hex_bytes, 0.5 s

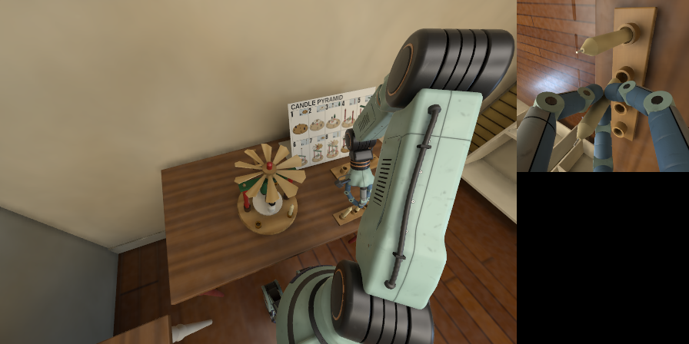R 379 641 313, 21 84 -51, 19 47 86, 8, tips 0 -9 146, 10 6 145, -14 9 147. Base. Camera 725, 0 82 58, 100 0 0

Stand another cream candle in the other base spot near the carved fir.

9148797047FA8808F3FFF7F381D7F57DC7F67E8800800800800800800
